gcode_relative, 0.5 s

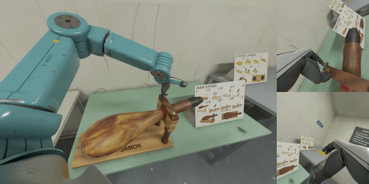R 566 -378 384, 63 11 -77, 74 -37 56, 90, tips 15 -6 124, 21 99 125, 4 99 125. L 546 155 297, 0 0 -100, -99 -17 0, 18, tips 16 -24 124, 15 -71 126, 7 -44 74. Base. Head 33 37. Camera 141 48 616, 66 44 -60, 55 -83 0

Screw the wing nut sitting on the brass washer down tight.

T2 G91 G1 X1.4 Y-0.5 Z-1.3 A0.0 B0.0 C0.0 S12.2
T2 M100 (thumb) 0.1 -2.7 0.0
T2 M100 (index) 0.1 5.4 0.0
